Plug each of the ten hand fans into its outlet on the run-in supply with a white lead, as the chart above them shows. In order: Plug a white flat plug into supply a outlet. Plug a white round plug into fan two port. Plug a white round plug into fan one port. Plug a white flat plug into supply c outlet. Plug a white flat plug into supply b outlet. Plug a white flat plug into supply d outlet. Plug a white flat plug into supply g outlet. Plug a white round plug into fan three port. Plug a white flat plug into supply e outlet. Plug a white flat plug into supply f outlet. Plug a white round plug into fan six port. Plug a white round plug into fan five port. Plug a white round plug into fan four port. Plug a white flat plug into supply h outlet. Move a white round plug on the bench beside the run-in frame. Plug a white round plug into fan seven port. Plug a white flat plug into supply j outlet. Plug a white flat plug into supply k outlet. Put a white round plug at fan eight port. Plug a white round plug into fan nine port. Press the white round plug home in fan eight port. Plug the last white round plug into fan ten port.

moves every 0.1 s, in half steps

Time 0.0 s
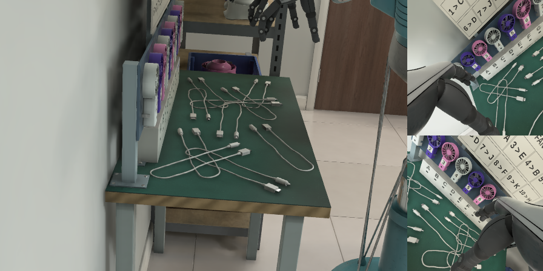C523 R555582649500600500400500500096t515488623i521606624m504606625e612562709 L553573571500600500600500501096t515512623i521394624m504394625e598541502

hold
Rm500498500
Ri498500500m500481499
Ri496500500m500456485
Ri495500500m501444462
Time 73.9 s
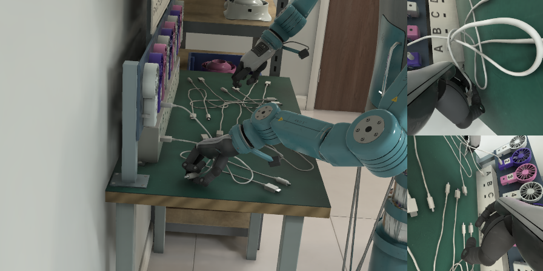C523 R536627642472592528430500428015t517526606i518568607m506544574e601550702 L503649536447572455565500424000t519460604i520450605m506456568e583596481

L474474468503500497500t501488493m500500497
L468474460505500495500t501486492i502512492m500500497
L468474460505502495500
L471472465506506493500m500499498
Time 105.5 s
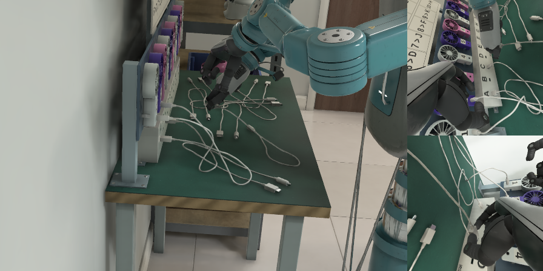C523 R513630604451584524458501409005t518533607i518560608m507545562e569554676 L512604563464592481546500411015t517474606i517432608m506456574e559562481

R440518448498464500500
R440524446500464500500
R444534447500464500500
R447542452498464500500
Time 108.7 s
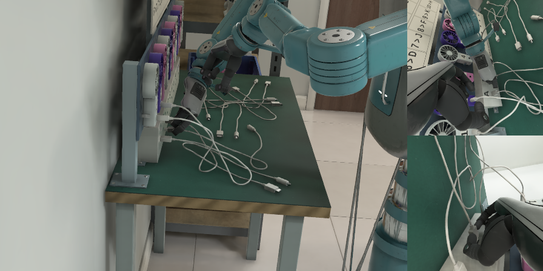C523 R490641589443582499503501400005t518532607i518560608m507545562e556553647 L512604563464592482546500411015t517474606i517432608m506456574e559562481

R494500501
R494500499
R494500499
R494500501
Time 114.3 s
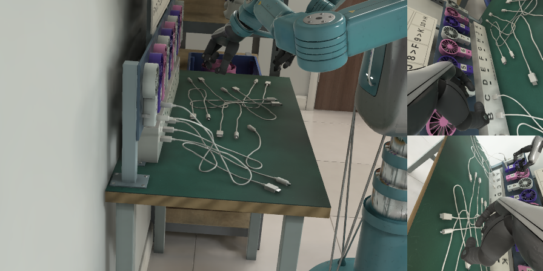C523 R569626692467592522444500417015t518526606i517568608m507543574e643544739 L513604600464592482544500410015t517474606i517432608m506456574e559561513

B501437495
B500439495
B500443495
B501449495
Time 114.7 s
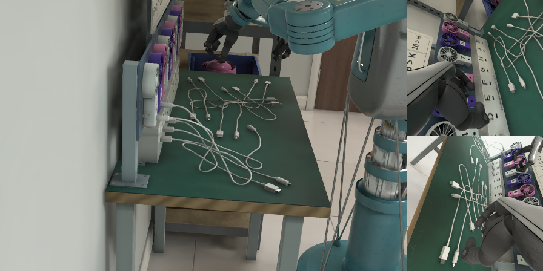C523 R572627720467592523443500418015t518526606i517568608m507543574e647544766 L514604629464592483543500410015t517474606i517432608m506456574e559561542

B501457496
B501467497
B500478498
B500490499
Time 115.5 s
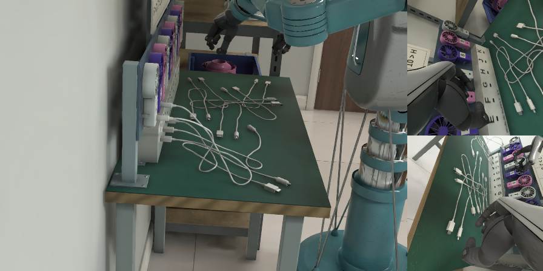C523 R573627734467592523442500418015t518526606i517568608m507543574e649544782 L515604643464592483542500409015t517474606i517432608m506456574e559561559

hold
hold
L496512499500496502500
L490526498499490504500
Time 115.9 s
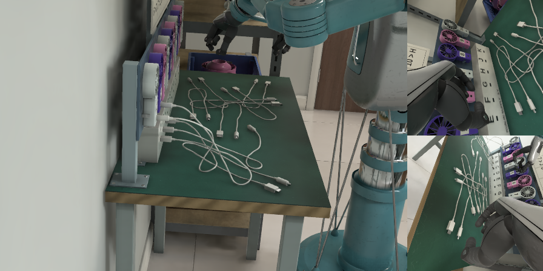C523 R573626734467592523442500418015t518526606i517568608m507543574e649544782 L514605643463591482544500410015t517474606i517432608m506456574e559562559

L484548497497482505500
L479562495496476507500
L476572497496472507500
L474574496494470507500
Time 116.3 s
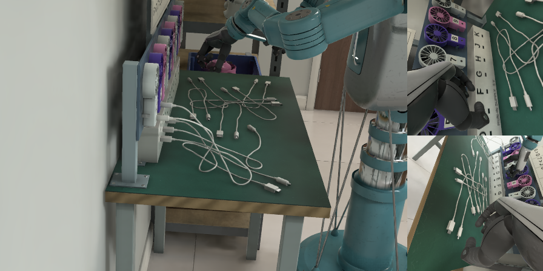C523 R573626734467592523442500418015t518526606i517568608m507543574e649544782 L509619642463589473559500420015t517474606i517432608m506456574e560570564

L474576496494470509500
L475574494494472509500e507536544
L477574495492472507500e506532546
L477570495492472507500
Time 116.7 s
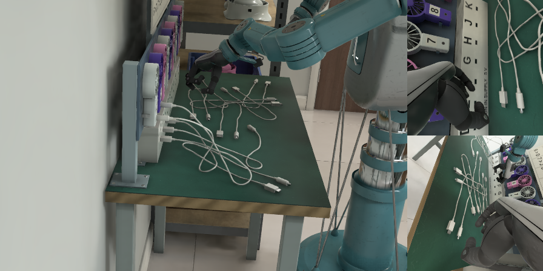C523 R573626734467592523442500418015t518526606i517568608m507543574e649544782 L504635640466586461575499434015t517474606i517432608m506456574e561578573

L482554498495478505500
L488534499497488503500
L494516499499494504500
L498506500500498502500
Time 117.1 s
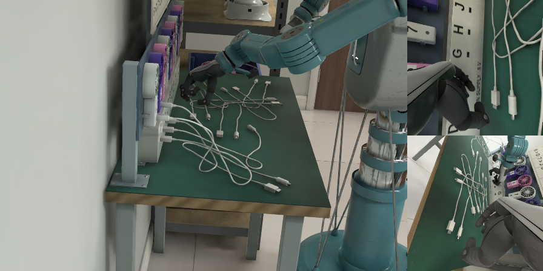C523 R573626734467592523442500418015t518526606i517568608m507543574e649544782 L502641640468584456581500441015t517474606i517432608m506456574e562582580

hold
L500500500
L500502500t500503500i500497500
L502516498t499504500i499496500
L504532499
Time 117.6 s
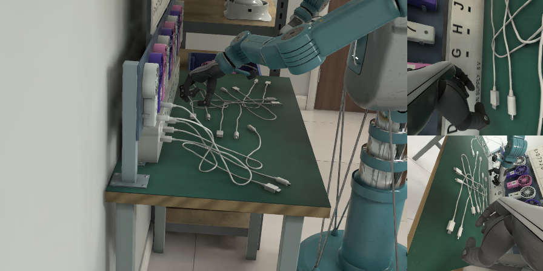C523 R573626734467592523442500418015t518526606i517568608m507543574e649544782 L502642639468584456581500441019t517476606i517429608m506456574e563583580

L506542501
L506542501t500501500
L502534500
L500522498500496500500t500497500i500503500
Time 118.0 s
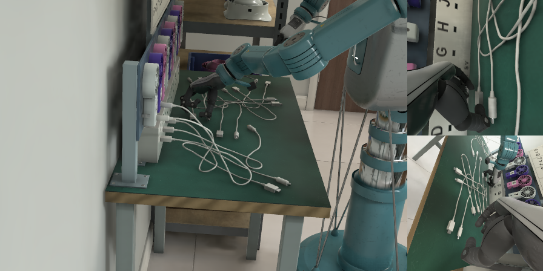C523 R573627734467592523442500418015t518526606i517568608m507543574e649544782 L503651640468584456581500441021t517478606i517428608m506456574e565586582

L502510500500484500500t500498499i500503499
L502504500500472500500t501491498i501509497m500500498
L502504502500464500500t503484495i503514494m500500497e502502546
L502502500500462500500t503483494i503515493m500500497
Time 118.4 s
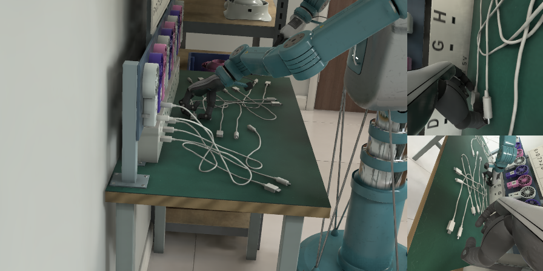C523 R573627734467592523442500418015t518526606i517568608m507543574e649544782 L503652639476584451590500456009t517470605i518436605m506456573e566588589

L500500500500462500500t502489497i502509497m500500497
L500500500500462500500t500507501i498493504m500500502
L502500500500462500500t500509503i498491505m500500503
L502502500500462500500t500511503i497490504e504488556
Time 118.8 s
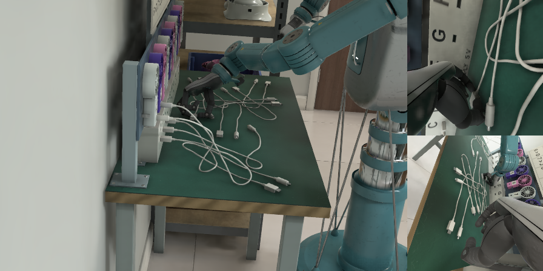C523 R573626734467592523442500418015t518526606i517568608m507543574e649544782 L504652639489584447598500480008t517469605i518437606m506456572e567587600

L500502498500466500500t500505501i498492503
L501504496498474500500t500501500m500500501e503484544
L501504496498484500500i499498501
Lt500496499i501505499m500500499
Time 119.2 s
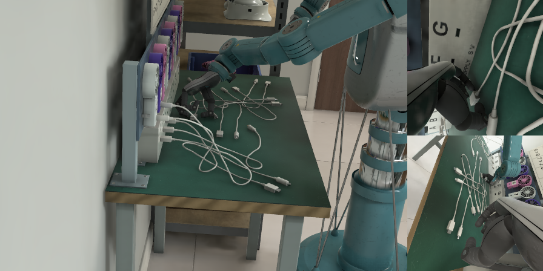C523 R573626734467592523442500418015t518526606i517568608m507543574e649544782 L505652639501584446600500502018t517476606i517430608m506456574e567584609

Lt500492498i501509497m500500497
Lt501488496i502513495
Lt502482493i503517492m500500497
L500498500t502482492i503516492m500500497
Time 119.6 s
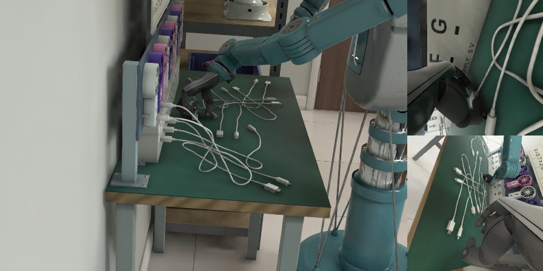C523 R573627734467592523442500418015t518526606i517568608m507543574e649544782 L505652639502584446600500503006t517468604i518438605m506456571e567584609

L498488500t502486494i503513494m500500497
L498478500t501489495i502512495m500500497
L500472500t500495497i499509496m500500497
L500472500t499496497i498508496m500500497
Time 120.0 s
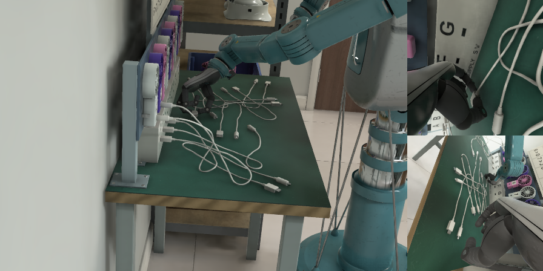C523 R573626734467592523442500418015t518526606i517568608m507543574e649544782 L505648639502584446600500503004t518466605i519438607m506456567e566584607

L498482500t500495497i500507496m500500497
Lt501491497i502510496m500500497
L500498500
hold
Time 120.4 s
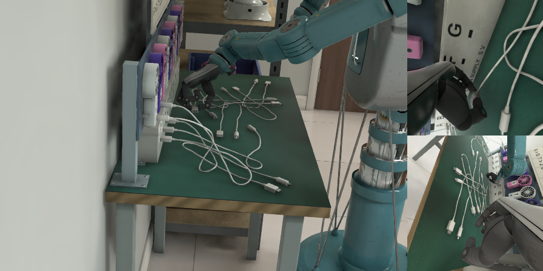C523 R573627734467592523442500418015t518526606i517568608m507543574e649544782 L505646639502584446600500503004t518467606i519439607m506456564e565583606

Lt500490496i501510495m500499499
hold
hold
hold
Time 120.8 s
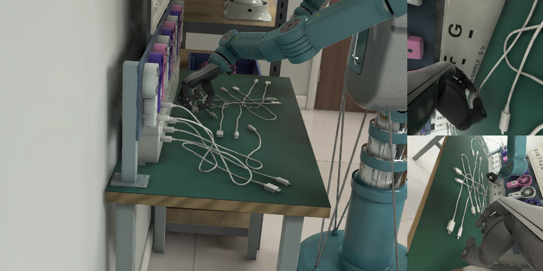C523 R573626734467592523442500418015t518526606i517568608m507543574e649544782 L505646639502584445600500503005t518467606i518439608m506455563e565583606

hold
hold
hold
hold
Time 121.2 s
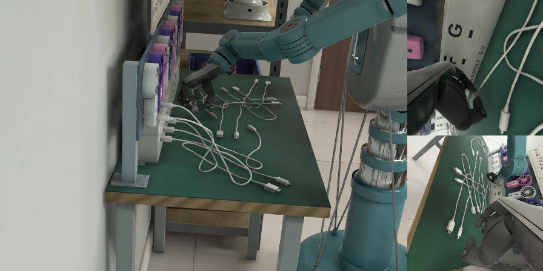C523 R573626734467592523442500418015t518526606i517568608m507543574e649544782 L505646639502584445600500503005t518467606i518439608m506455563e565583606

hold
hold
hold
hold
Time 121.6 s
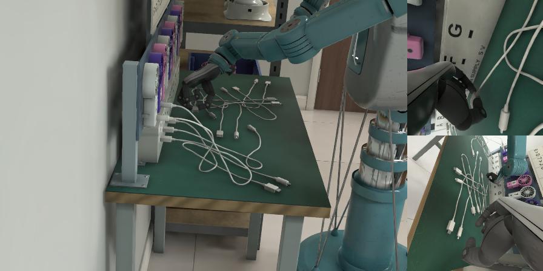C523 R573626734467592523442500418015t518526606i517568608m507543574e649544782 L505646639502584445600500503005t518467606i518439608m506455563e565583606

hold
L500500500500508500500
L500498500500518500500
L500494498500526500500
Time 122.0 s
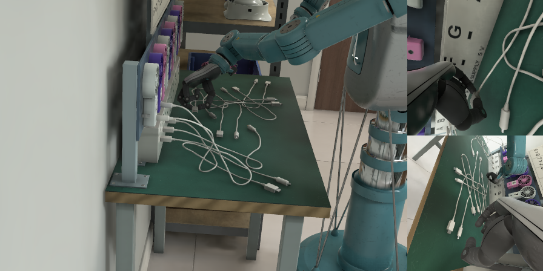C523 R573627734467592523442500418015t518526606i517568608m507543574e649544782 L504646639499584445600500497005t518467606i518439608m506455563e565584603

L500492498502534500500
L498492498502538500500t500491496i502511494e487496440
L498492498500538500500
L498490498500538500500t501490495i503512493
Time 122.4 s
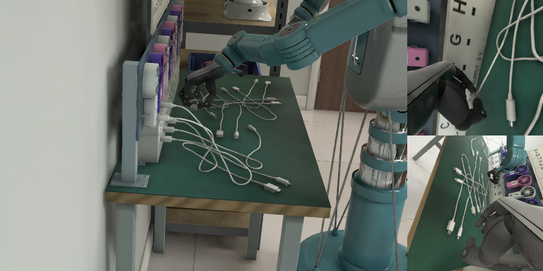C523 R573627734467592523442500418015t518526606i517568608m507543574e649544782 L504644639484584448596500471005t517467606i518439608m506455563e563583591

L499490496500538500500i502511494
L498488491500538500500t501491496
L498486489500538498500
L499484487500538498500t501489495i503512493
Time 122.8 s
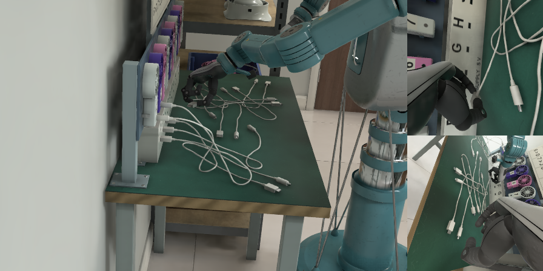C523 R573627734467592523442500418015t518526606i517568608m507543574e649544782 L503641637470584454584500445005t518467606i518439608m506455563e562581579

L497482485500538500500t500491496i502511494
L496484483500536500500e496472444
L496486481500536500500t500490495i501512493
L496486479500536498500t500490496i502511494
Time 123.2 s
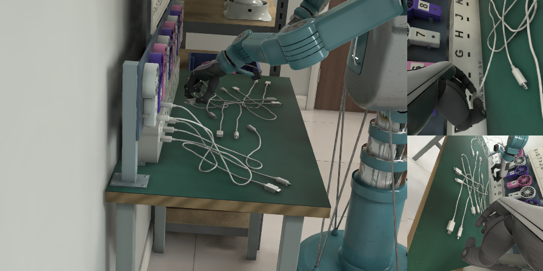C523 R573627734467592523442500418015t518526606i517568608m507543574e649544782 L502638634458584464565500424005t518467606i518440608m506455563e561576567

L495488474500536498500
L494488470502538500500t501489495i503512493
L495492468502538500500t501491495i503511493
L495496468500536498500t501489495i502512493
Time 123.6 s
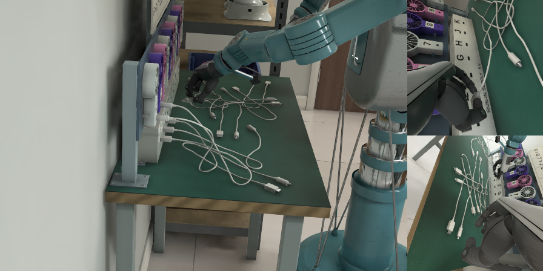C523 R573626734467592523442500418015t518526606i517568608m507543574e649544782 L501635629450584477542500409005t517467606i520440608m506455563e563570556

L493500468500536498500t501487494i501513491
L493506466500538500500t501489495i501511493
L494514464500538500500
L496522471500536498500t501490495
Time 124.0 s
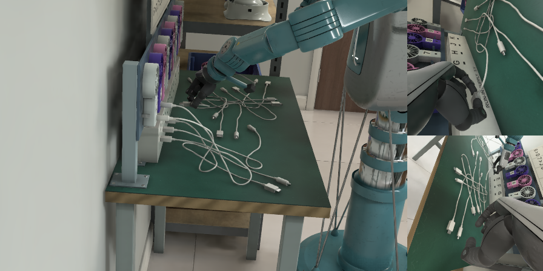C523 R573627734467592523442500418015t518526606i517568608m507543574e649544782 L500636623446584490519500402005t518467606i519440608m506455563e563561550

L493526476500534498500t501488494i501512492
L485522484500524500500t501489495i501511493
L475512491500514500500t501487494i501513492
L480508498500508498500e480480545
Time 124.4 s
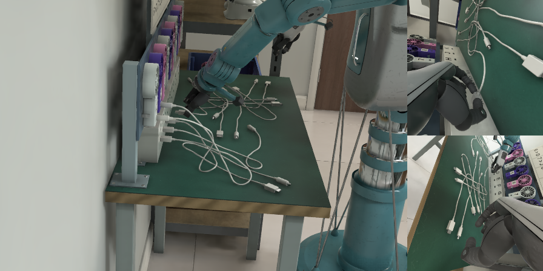C523 R573627734467592523442500418015t518526606i517568608m507543574e649544782 L497641619445584501498500400005t518467606i519440607m506455563e555548560

L484502500498504500500t501489495i502511493
L492502500t500490496i502510494
hold
hold
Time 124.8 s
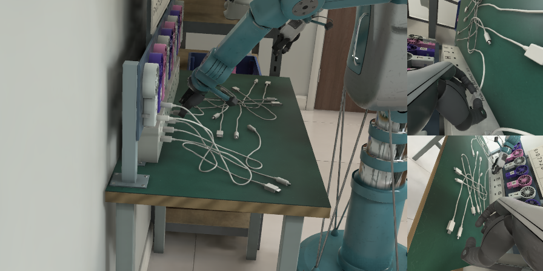C523 R573626734467592523442500418015t518526606i517568608m507543574e649544782 L494641619446584502495500400005t517467607i518440608m506455563e554547563

Lt501490495
hold
L498500500502498498500
L496500499503498497500
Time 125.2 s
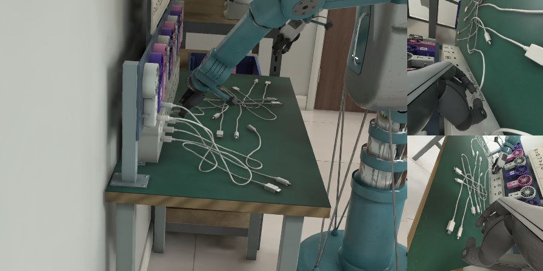C523 R573626734467592523442500418015t518526606i517568608m507543574e649544782 L494641619446584502496500400005t518468606i518440607m506455563e554547563

L492500500
L492500500e499504506
L494500501e500508500
L496500501e500506500
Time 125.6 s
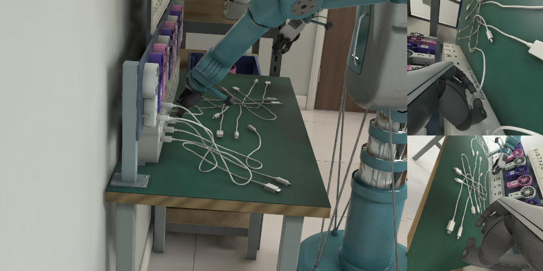C523 R573626734467592523442500418015t518526606i517568608m507543574e649544782 L492641619447585503496501400005t518468606i518440607m506455563e554547565

L494500501
L490500498
L488500499
L485500501t500488494i503512492
